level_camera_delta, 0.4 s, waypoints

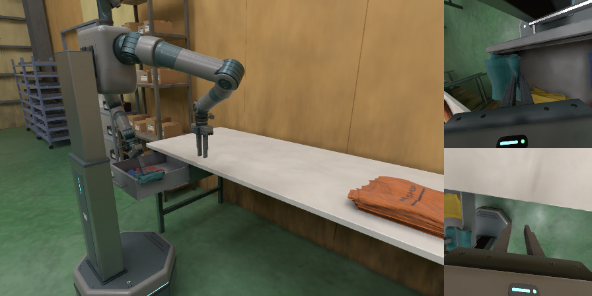R -108 453 1344, 0 100 0, 70 0 -71, 34. L -473 609 1462, 40 82 -40, -58 57 59, 10. Base. Camera 1356, 0 30 96, 100 1 0

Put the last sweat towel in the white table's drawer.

R500500500 L464560537494500495496 B500500500
